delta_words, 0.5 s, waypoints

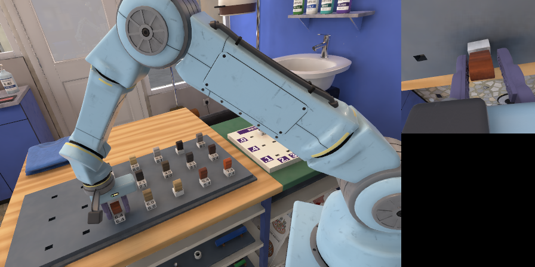R -277 443 427, 0 100 0, 90 0 44, 34. Base. Camera 495, -5 48 88, 99 10 0

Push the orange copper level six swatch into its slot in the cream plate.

R right 2 down 13 away 2 tipaway 0 close 34 B500500500
